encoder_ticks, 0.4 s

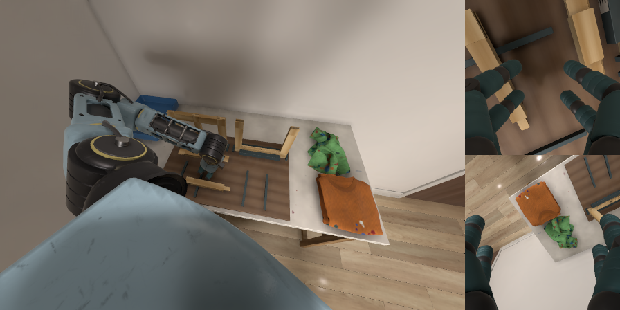R joints 163 17 -137 68 -25 109 122, 412 -157 615, 0 0 -100, 0 100 0, 112, tips 19 -66 131, 19 66 131, -19 66 131, -19 -66 131. L joints 50 81 -89 139 43 -84 -103, 292 325 93, 10 30 -95, 98 15 15, 41, tips 18 29 131, 19 -29 131, -19 -28 131, -19 29 131. Torso joints 773. Base. Head 41 56. Camera 107 47 661, 42 36 -83, 65 -76 0
3905,2237,494,2816,1765,3292,3435,112,19,-66,131,19,66,131,-19,66,131,-19,-66,131,2616,2971,1040,3635,2536,1087,872,41,18,29,131,19,-29,131,-19,-28,131,-19,29,131,773,0,0,2048,2511,2686

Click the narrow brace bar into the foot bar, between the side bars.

3904,2236,494,2815,1765,3292,3435,112,19,-66,131,19,66,131,-19,66,131,-19,-66,131,2583,3065,1046,3657,2678,1226,1011,41,18,29,131,19,-28,131,-19,-28,131,-19,29,131,773,0,0,2048,2509,2685
